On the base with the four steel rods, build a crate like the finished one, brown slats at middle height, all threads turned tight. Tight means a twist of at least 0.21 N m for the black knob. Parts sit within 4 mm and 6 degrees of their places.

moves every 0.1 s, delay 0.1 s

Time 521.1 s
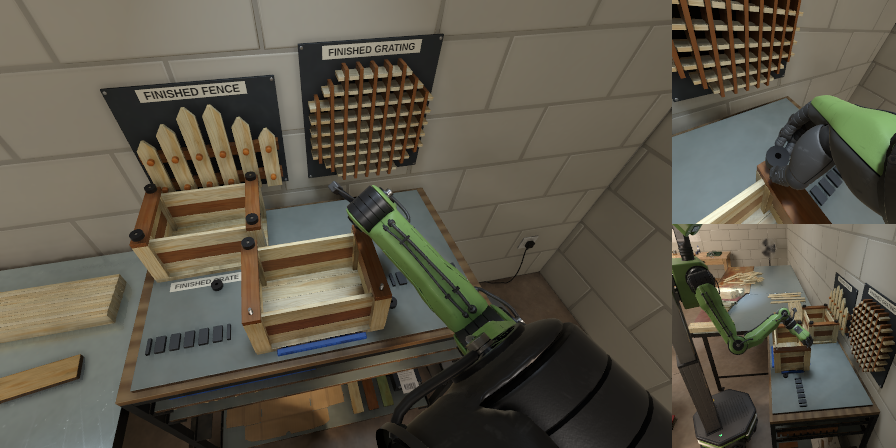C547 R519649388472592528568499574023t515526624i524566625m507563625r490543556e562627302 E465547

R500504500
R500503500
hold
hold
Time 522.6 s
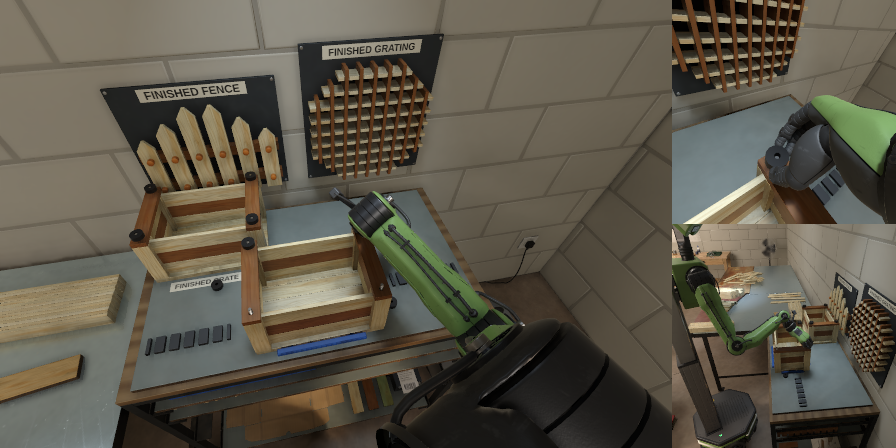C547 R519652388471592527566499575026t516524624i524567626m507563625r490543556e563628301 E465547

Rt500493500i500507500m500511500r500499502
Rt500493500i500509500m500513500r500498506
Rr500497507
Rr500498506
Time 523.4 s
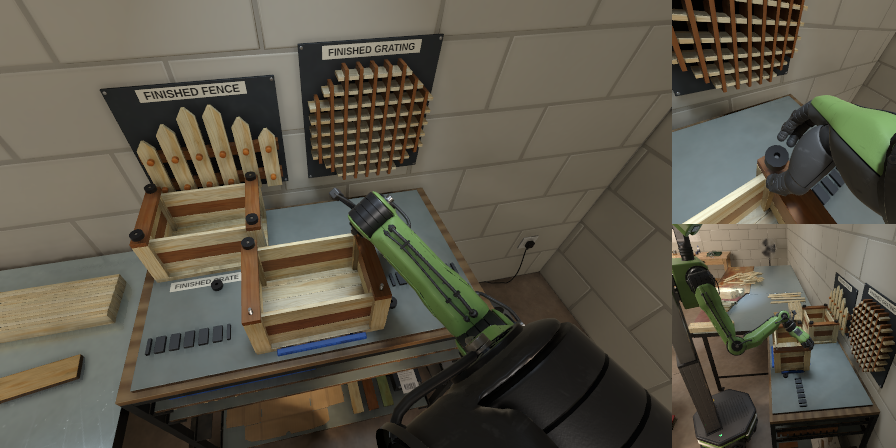C547 R519652388471592527566499575047t515516624i524578626m507578625r490540565e563628301 E465547

R500489500500500499500
R500486499499500498500
R499489498497500497500
R499493495494500495500
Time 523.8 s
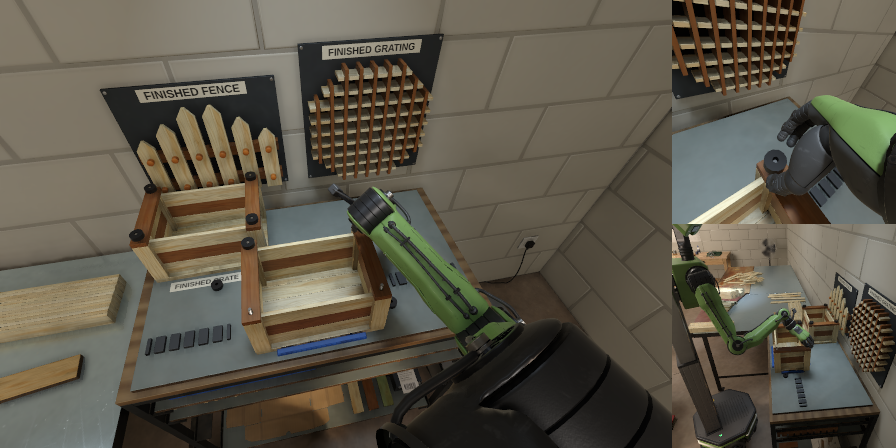C547 R519648388474593526566498575047t515516624i524578626m507578625r490540565e562627303 E465547

R499496491491499493500
R499496489489497492500
R499496486486497491500
R498496485486496492500
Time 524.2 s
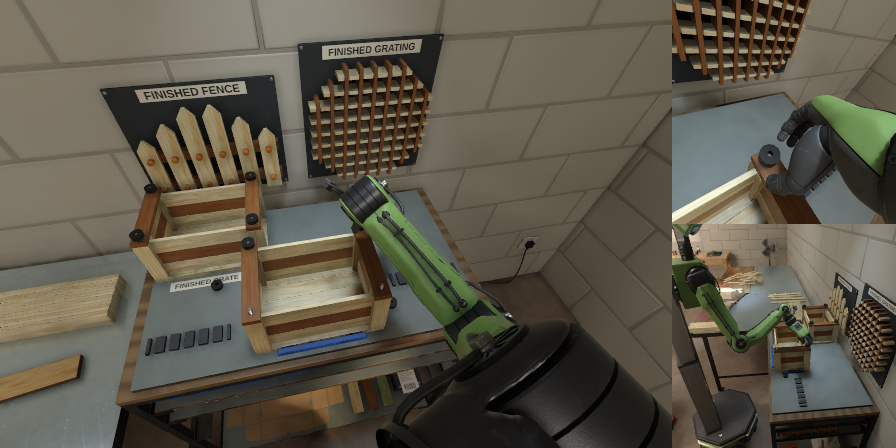C547 R519646383483598513564501577047t515516624i524578626m507578625r490540565e556627306 E465547

R497495487488496494500
R497495489490497495500
R497496490491497496500
R498497493494498497500
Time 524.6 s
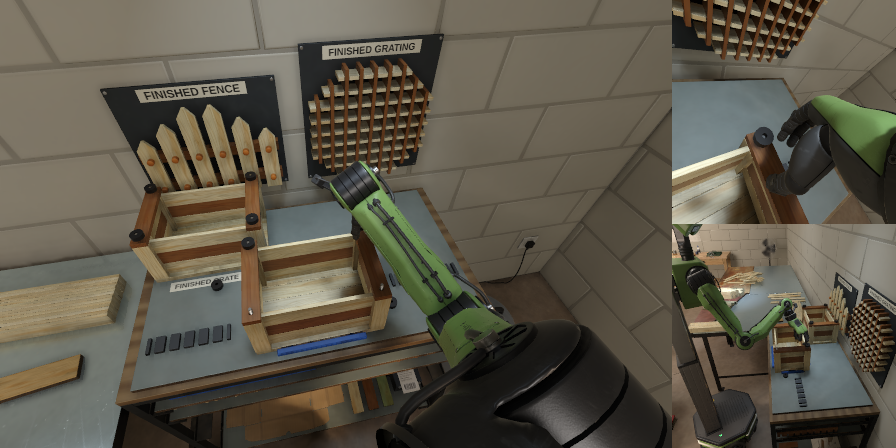C547 R518644378491600497561508579047t515516624i524578626m507578625r490540565e552626309 E465547

R499498496497499499500
hold
R500500500
hold
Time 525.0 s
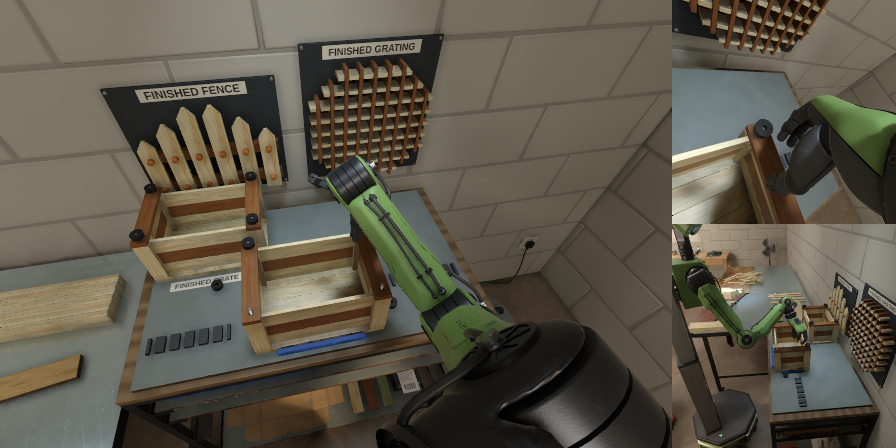C547 R518644376494599491560511579047t515516624i524578626m507578625r490540565e549626310 E465547

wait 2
Rt515506501i500510500m500504501r500500502
Rt541528493i501533495m499520502r500499516
Rt552550477i502551483m499544497r497525547
Rt536565460i502548476m498558485r493576547
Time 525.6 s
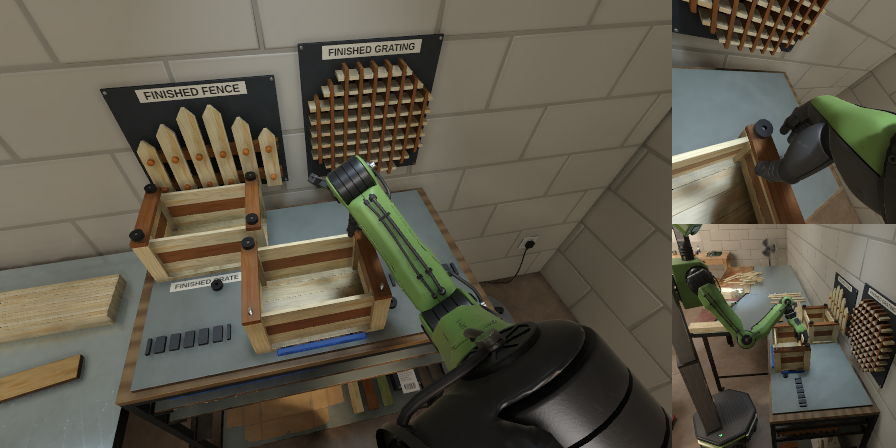C547 R518644376494599491560511579050t556540619i525610621m506600628r490540587e550626310 E465547

Rt504562455i501528481m498548480r493597517
Rt486542469i500513489r496579483
Rt492517486i500507493m499510491r499529486
Rt496503500i501501500m500497502r500506495
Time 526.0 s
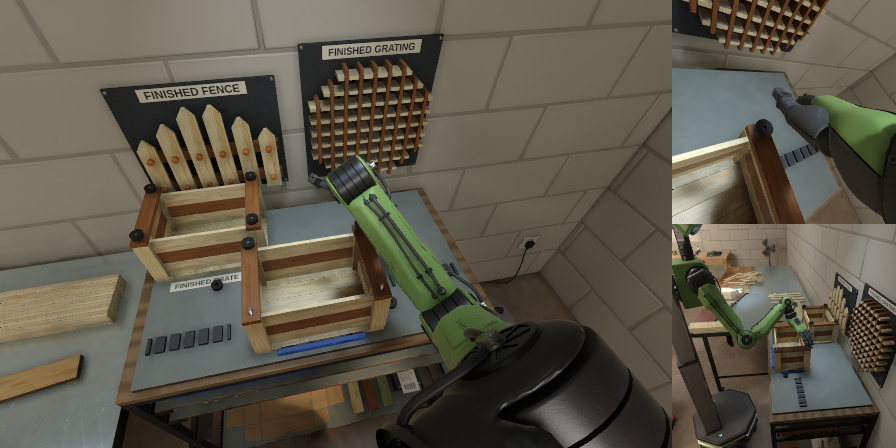C547 R518644376494599491560511579028t561601574i526641600m504648608r483640602e550626310 E465547

Rt496492511i502488510m500450520r502473516
Rt486485517i503480516m501403499r505422509
Rt476481516i502479515m501405457r507403469
Rt474486509i500480512m500445442r505431443
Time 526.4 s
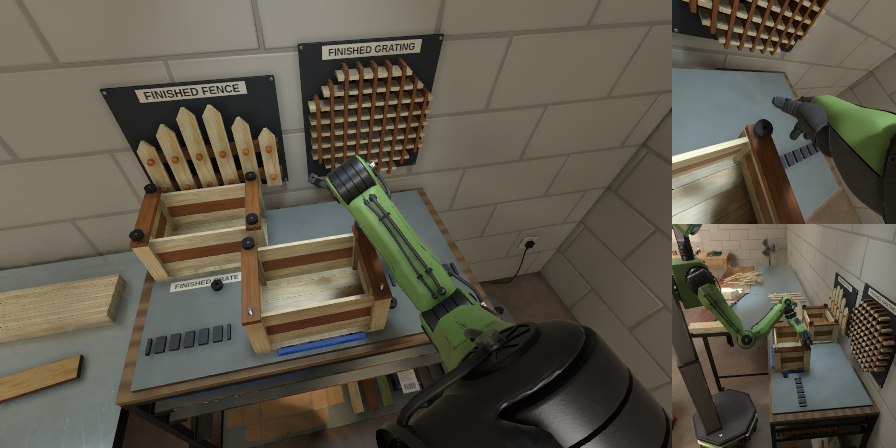C547 R518644376494599491560511579000t552585593i529623614m505553607r488560611e550626310 E465547

Rt481494502r502477449
Rt488493500i500493503
Rt490494499m500500493r500502493
R500501500i500499500m500501495r500501497
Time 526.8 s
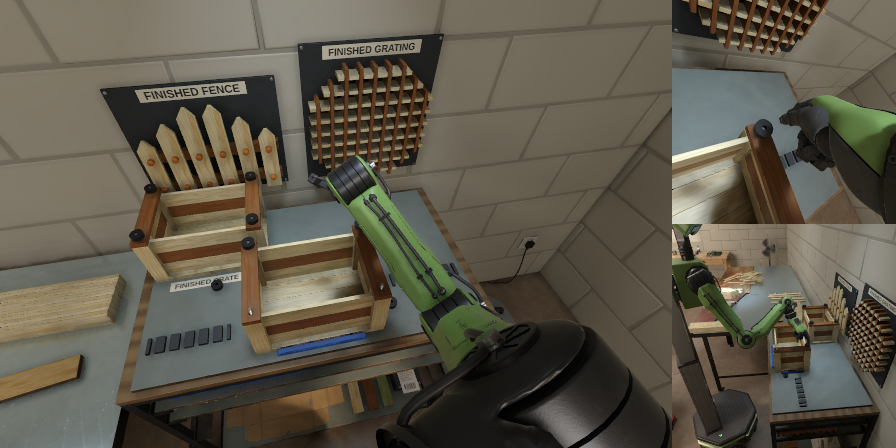C547 R518644376494599491560511579000t533591597i529610621m505539569r490537561e550626310 E465547

R499505501498502501500
R498510501497503501500t499495500
R498514499
R499516495500500501500
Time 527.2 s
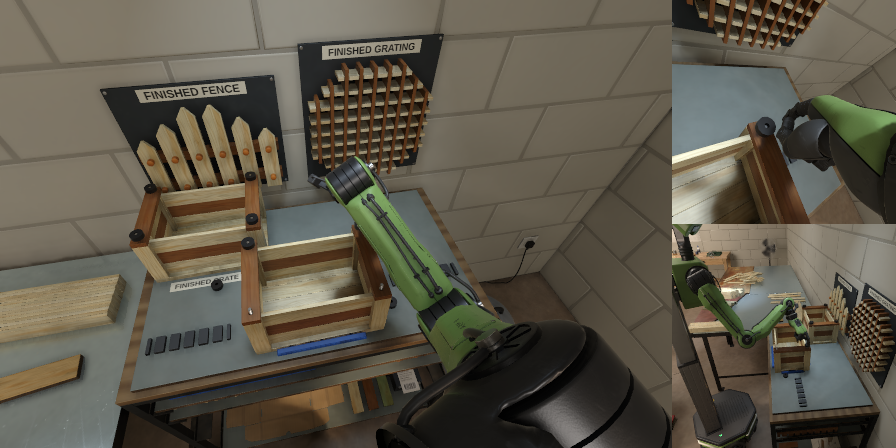C547 R517647376492599488562514577000t532579594i529610621m505540564r490538559e548627309 E465547

R499514489500498501500
R498510486500497500500
R498505490501497500500
hold
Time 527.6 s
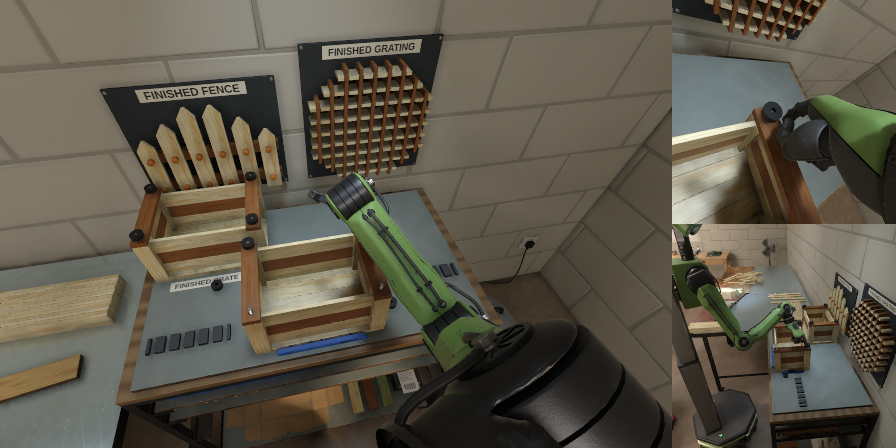C547 R517652372492599488559514579000t532578594i529610621m505540564r490538559e550629305 E465547

R499500500500500500500
hold
R500500502
R501500510500501500500
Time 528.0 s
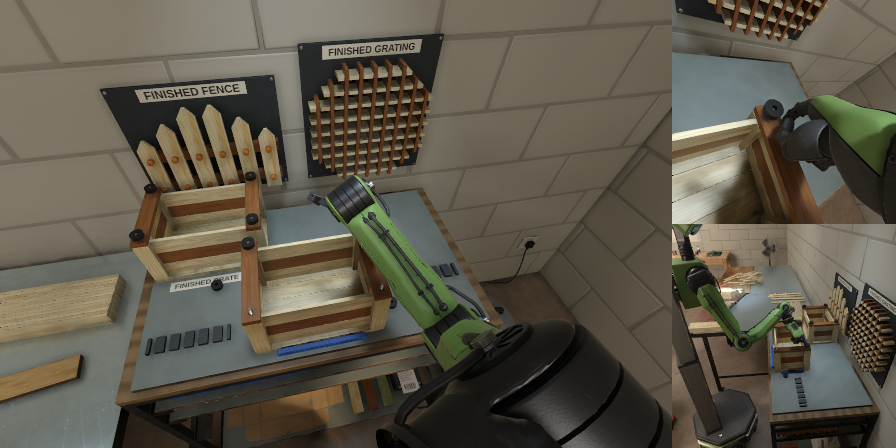C547 R517652371492599489559514580000t532578594i529610621m505540564r490538559e550630304 E465547

R501499518
R496499519500498500500
R491500514500495501500
R495500501
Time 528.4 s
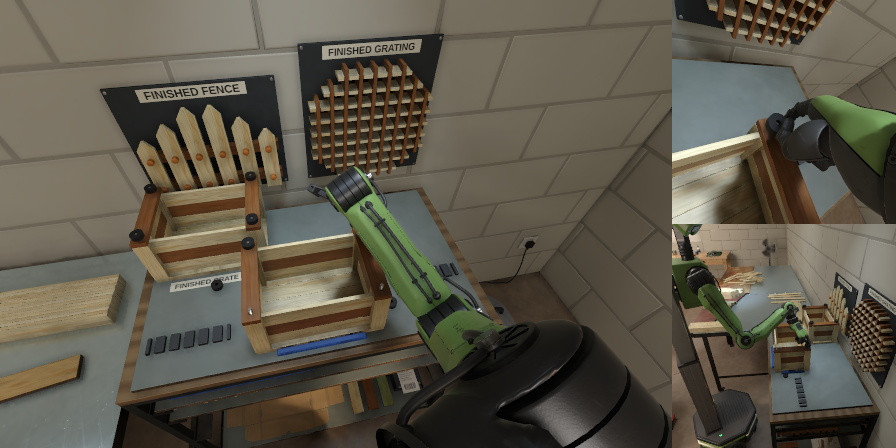C547 R516652378492599488558514580000t532578594i529610621m505540564r490538559e548628308 E465547

R501499490501500500500
R502500483
R499500482500499500500
R494499483500496501500
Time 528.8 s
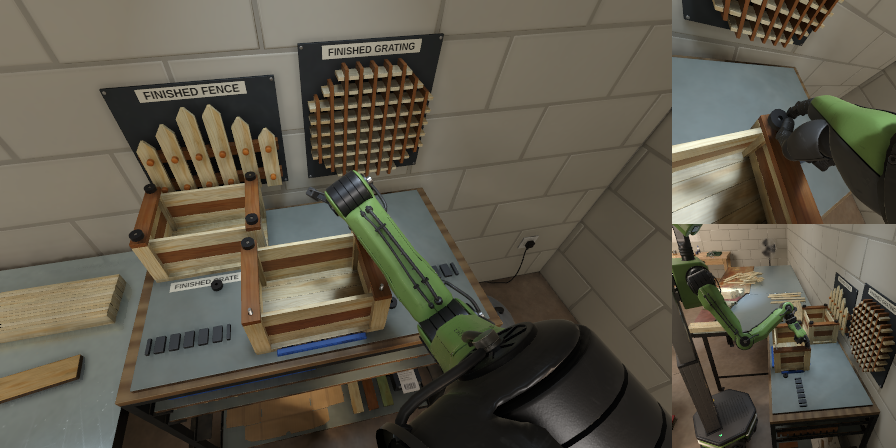C547 R515652373492599489556514581000t532578594i528614619m505540564r490538559e549629305 E465547

R490500486500494501500i501495502
R487500491500493501500
R485500498501492501500i503494502
R486500506501493501500i503496502
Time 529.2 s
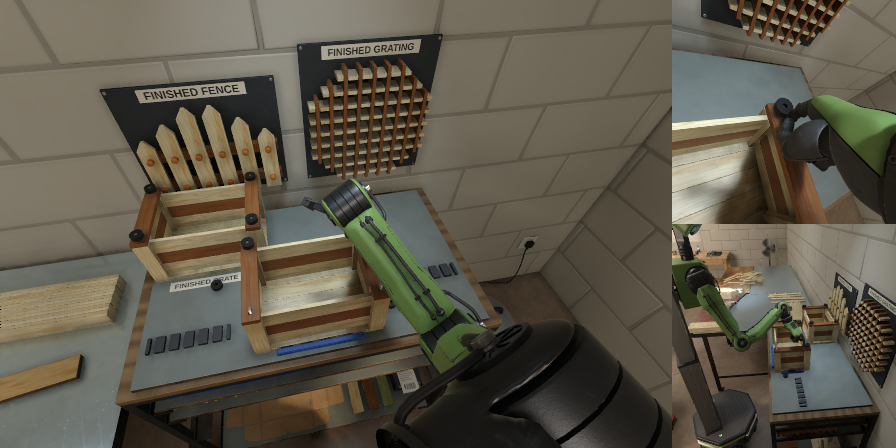C547 R512652370492599488549514586000t532578594i525607622m505540564r490538559e548631303 E465547

R489500513500495501500i504499501
R494501516500498500500i504502500
R500500517500501500500i503505498
R506500515500504500500i502508497
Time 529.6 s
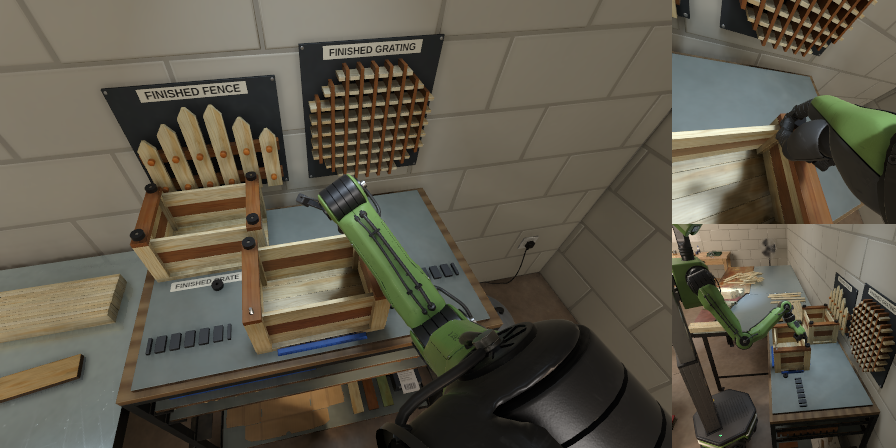C547 R509652375492599488546514588000t532578594i531602624m505540564r490538559e546630306 E465547

R510500513500506499500i501508497
R513500508500507499500i501508497
R515500502500508499500i499506498
R514500494500507499500i498504499
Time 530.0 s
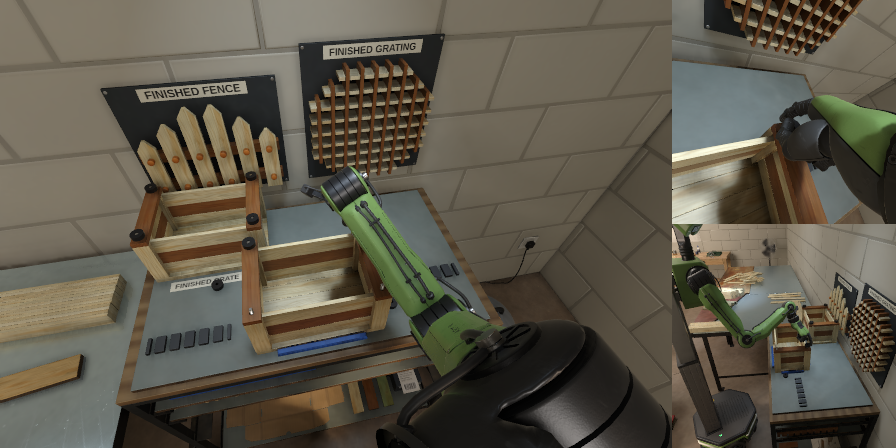C547 R513652379492599488554514583000t532578594i533611621m505540564r490538559e546628308 E465547

R509499488500505499500i497501500
R503499484i496500500
R498500483500499500500i496499500
R494500485500496500500i496497501
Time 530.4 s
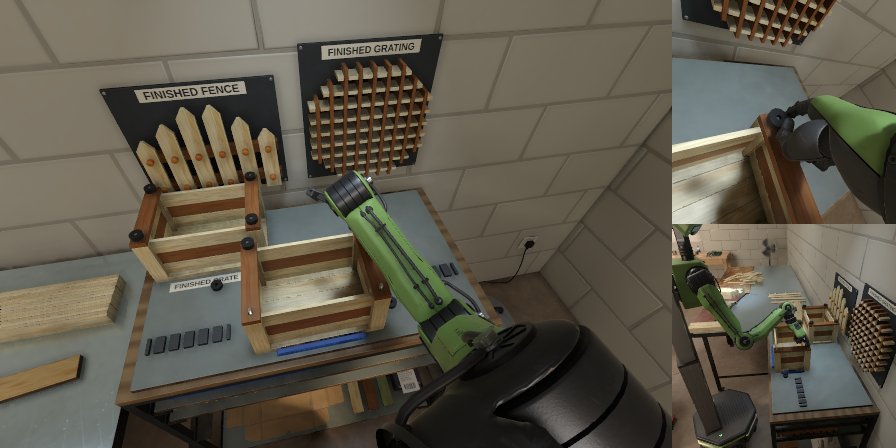C547 R515652373492599489557514581000t532578594i529617618m505540564r490538559e549629305 E465547

R491500487500494501500
R487500492500492501500i500495502
R486500498500492501500i501494502
R486500506501493501500i505494503
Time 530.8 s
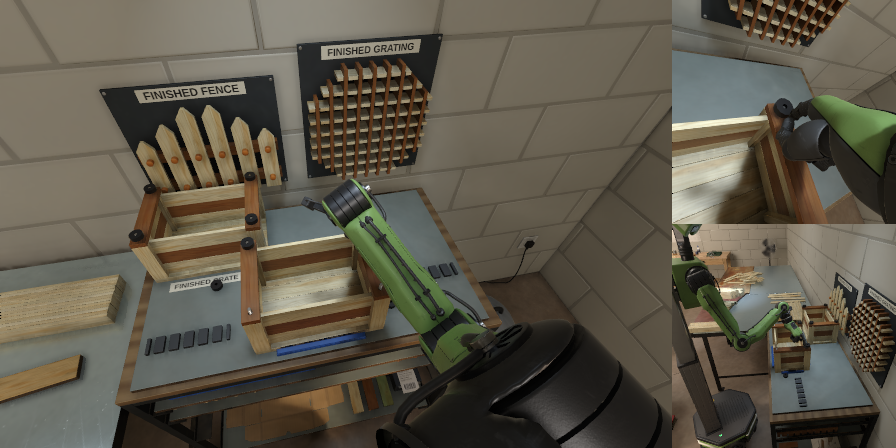C547 R512652370492599488549514586000t532578594i522611620m505540564r490538559e548631303 E465547

R488500512501495501500i506495502
R493500517i507498501
R498500519500500500500
R504501518499503500500i504508498
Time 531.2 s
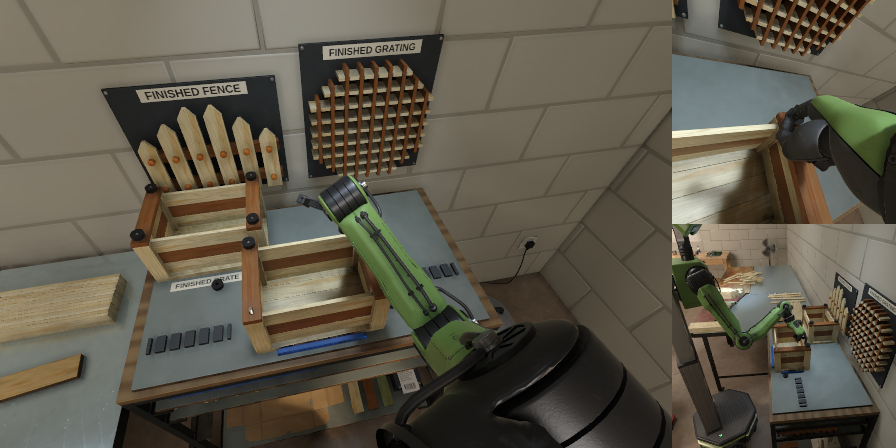C547 R510652375492599488546514588000t532578594i529599624m505540564r490538559e546630306 E465547

R509501515499505499500i502511497
R513500509500507499500i501510497
R515500502500508499500i499507497
R514500494500507499500i498504498
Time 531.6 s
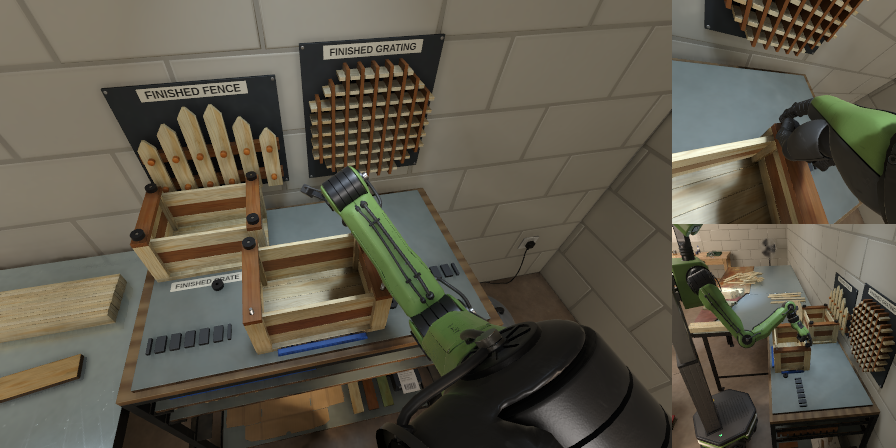C547 R513652379491599489552514584000t532578594i534609621m505540564r490538559e546628308 E465547

R510499488500505499500i497502499
R504499484i496500500
R499499483500500500500i495500501
R494499484500496500500i495498502
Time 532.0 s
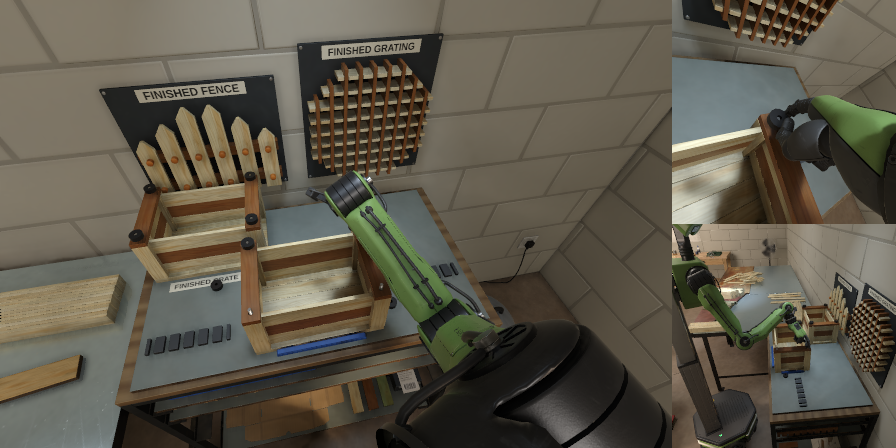C547 R515652373492599489557514581000t532578594i530618618m505540564r490538559e549629305 E465547

R491500486500494501500i496495502
R488500491500493501500i499492503
R486500498500492501500i500492503
R487500506501493501500i503494503
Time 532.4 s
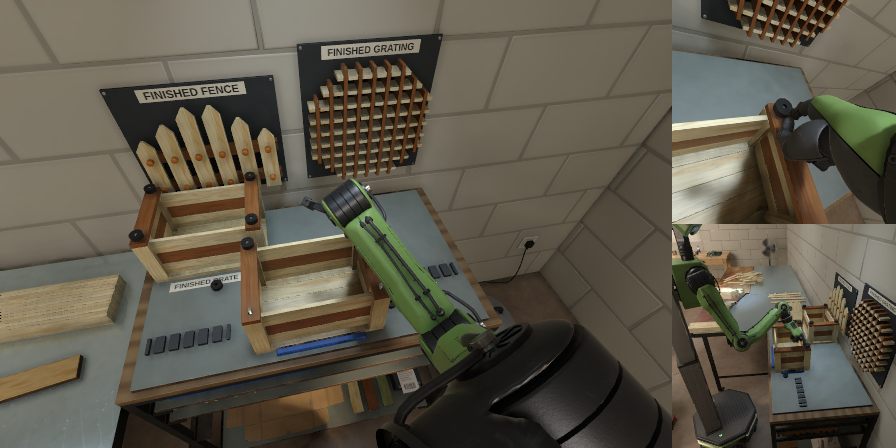C547 R512652370492599488549514586000t532578594i522611620m505540564r490538559e548631303 E465547

R488500513501495501500i505494503
R493501517i506498501
R498500519500500500500i503501500
R504500517500503499500i504504499
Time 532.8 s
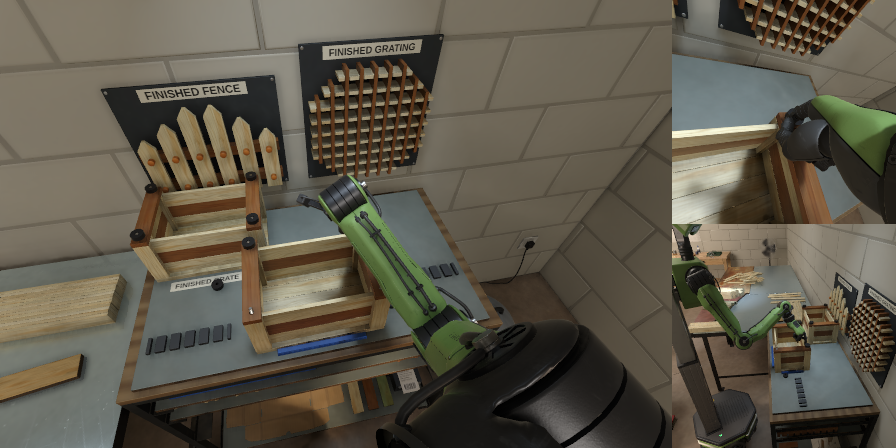C547 R510652375492599488546514588000t532578594i527597625m505540564r490538559e546630306 E465547

R509500515500505499500i502508498
R514501509499507499500i501511497
R516500503499508499500i501512497
R515500495500507499500i497509497
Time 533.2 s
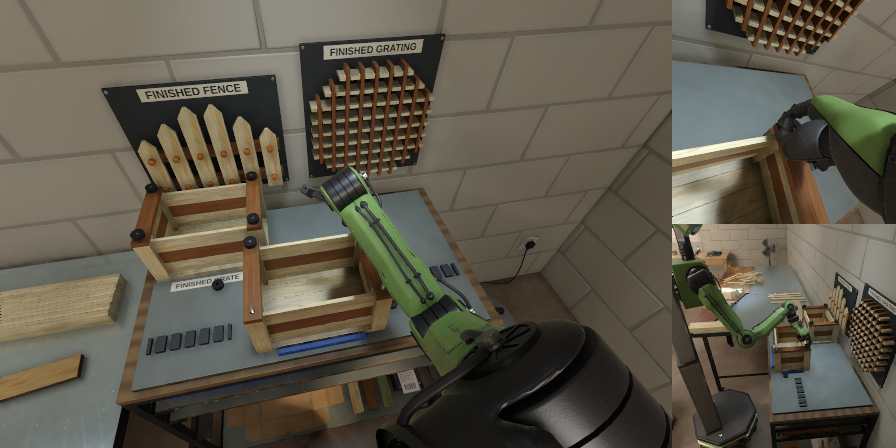C547 R513652378492599488553514584000t532578594i535608622m505540564r490538559e546628308 E465547

R512500488500506499500i495507497
R507499484i494504498
R503499484i495499500
R501499487500501500500i496499500
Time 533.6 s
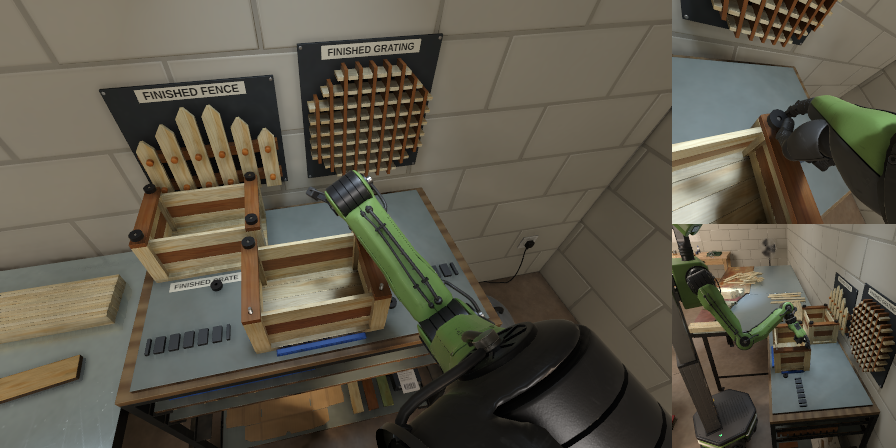C547 R516652374492599489557514581000t532578594i529616618m505540564r490538559e549629306 E465547

R502500490500502500500i498499501
Ri499496502
R501500498i501494503
hold
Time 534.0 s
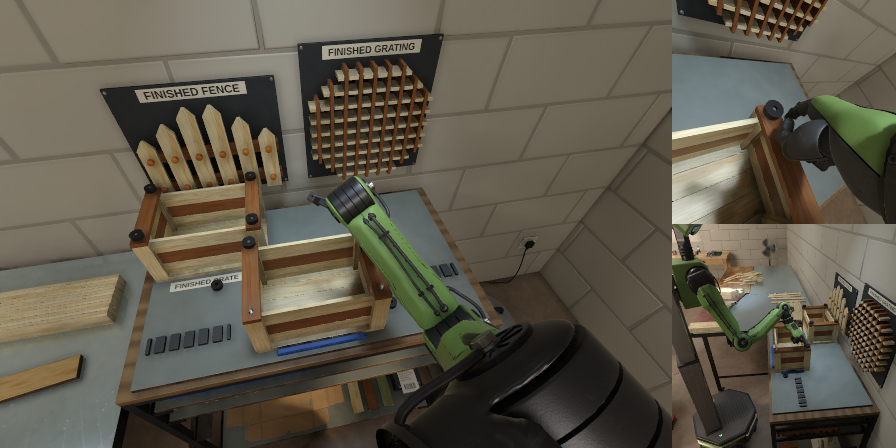C547 R516652371492599489559514580000t532578594i527612620m505540564r490538559e551630304 E465547

hold
R495500494500496500500i501499500
R490500491500493501500
R486500495500491501500
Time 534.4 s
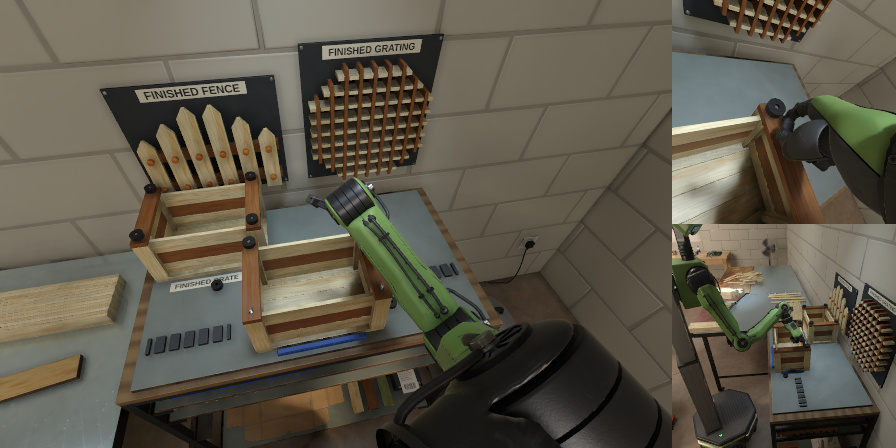C547 R515652369492599489554514583000t532578594i529609621m505540564r490538559e550631302 E465547

R485500503500491501500
R488500510501494501500
R492500514501497501500
R496500517
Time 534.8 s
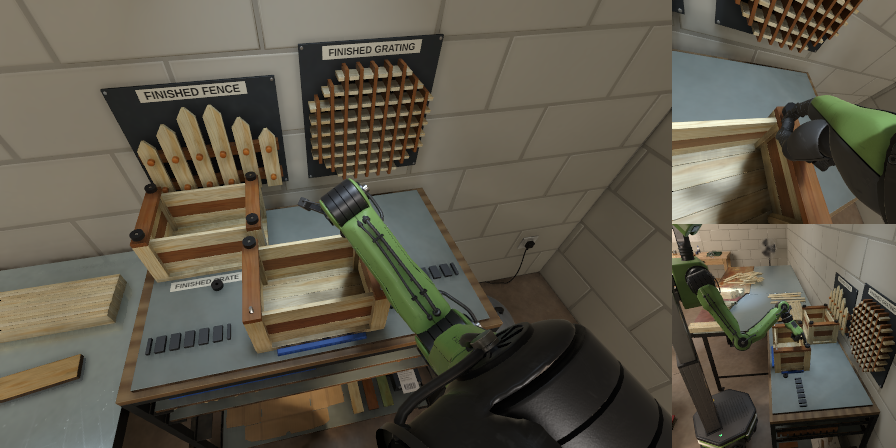C547 R510652372491599488546514588000t532578594i528604623m505540564r490538559e547631304 E465547

R501500518500501500500
R506500517500504499500i500506498
R511500514500506499500i499507498
R514500508500507499500i498508497
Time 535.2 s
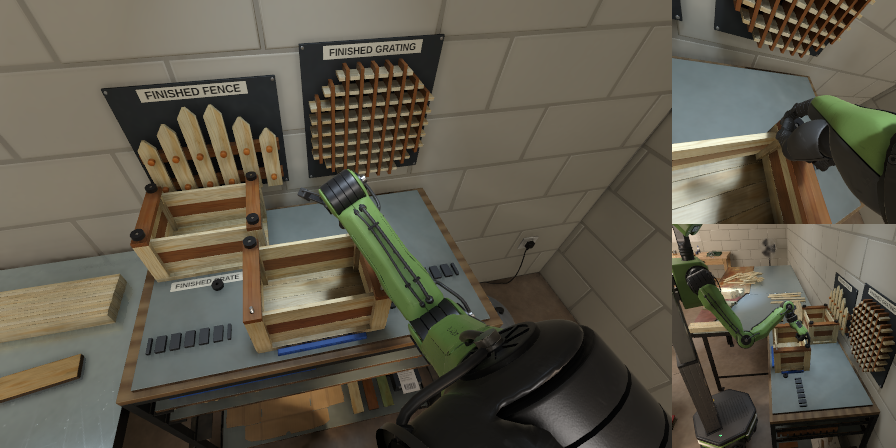C547 R511652378491599489549514586000t532578594i531606622m505540564r490538559e546629307 E465547

R515500501499508499500i498508498
R514500494499507499500i497506498
R510499489500505499500i497502500
R504499485i499499500
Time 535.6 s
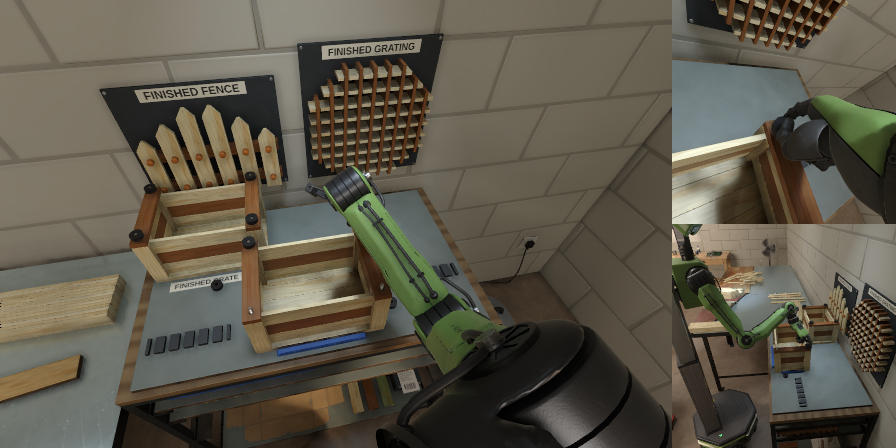C547 R515652377492599489557514581000t532578594i528615620m505540564r490538559e548628307 E465547

R499500484500500500500i500495502
R494500485500496500500i501495502
R491500487500494501500i502495502
R487500492500493501500i503495502
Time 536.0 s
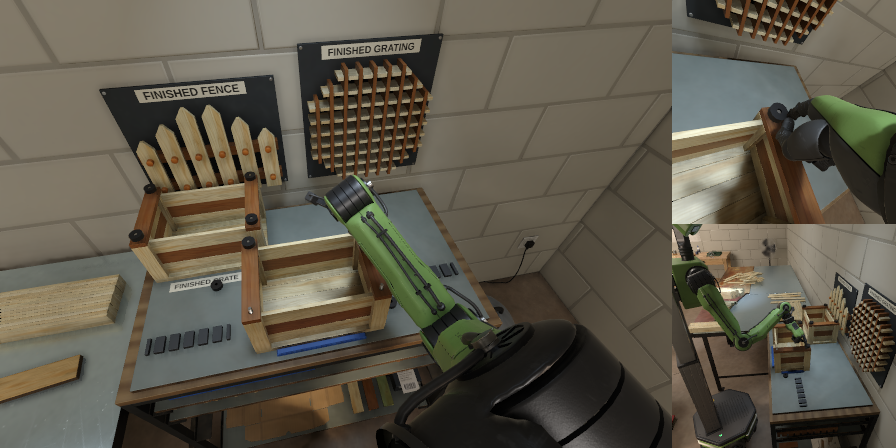C547 R514652371492599489554514583000t532578594i526613620m505540564r490538559e549630304 E465547

R485500499501492501500i503495502
R486500507501493501500i504496501
R489500513500495501500i504499500
R494500517i504501499
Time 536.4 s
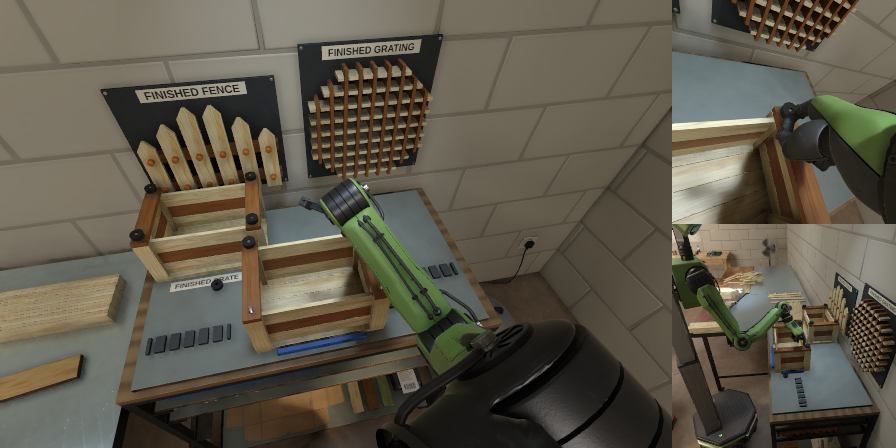C547 R510652372492599488547514587000t532578594i527603624m505540564r490538559e547631304 E465547

R499500518500500500500i504503499
R505500516500503500500i502504499
R510500514500506499500i501506498
R513500509500507499500i499507498
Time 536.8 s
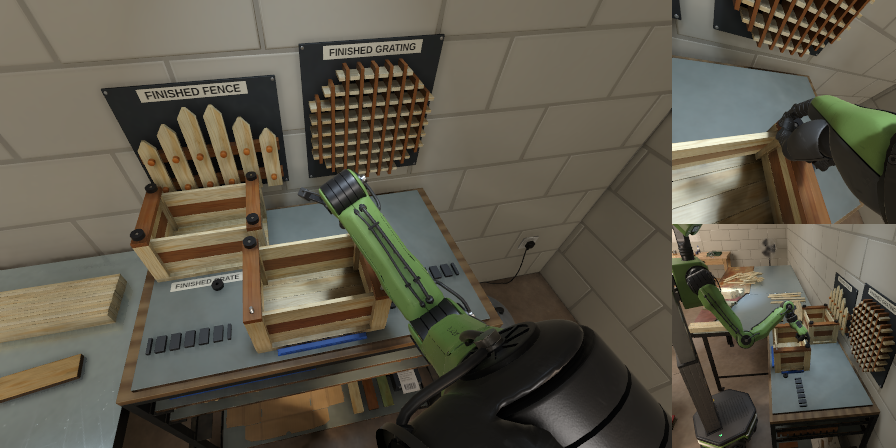C547 R511652378492599488550514586000t532578594i533601624m505540564r490538559e545629308 E465547

R514500502500507499500i497509497
R514500494500507499500i496509497
R512500489500506499500i495506498
R507499486i497503499
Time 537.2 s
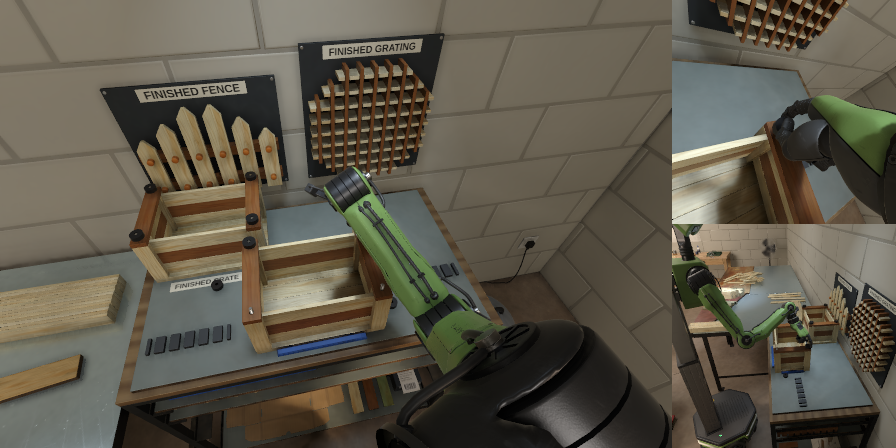C547 R515652377492599489556514581000t532578594i532614619m505540564r490538559e547628307 E465547

R502499485i498499501
R501500487499501500500i499498501
R502500490499502500500i499495502
R502500495
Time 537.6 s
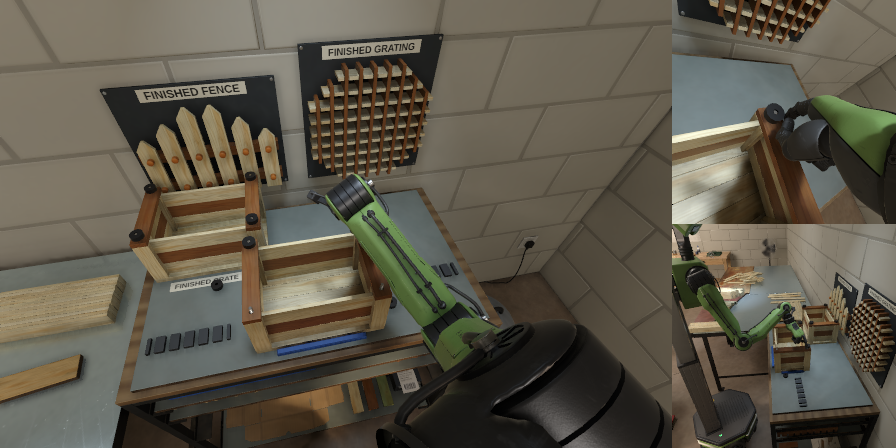C547 R517652371492599489559514580000t532578594i529613620m505540564r490538559e550630305 E465547

R501500498i500497501
hold
hold
R499497500500500500500
R500493500
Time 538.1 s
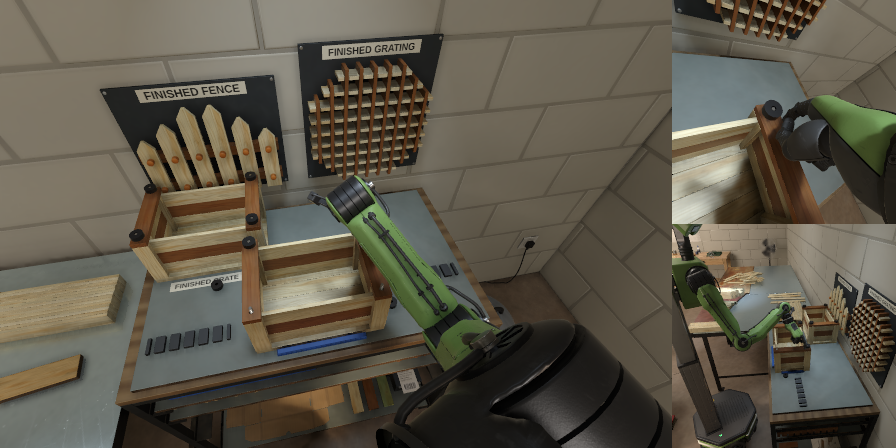C547 R517652371492599489559514579000t532578594i529610621m505540564r490538559e551630304 E465547

R500489500
R500486500501499499500
R501484499503497499500
R502485498504495499500
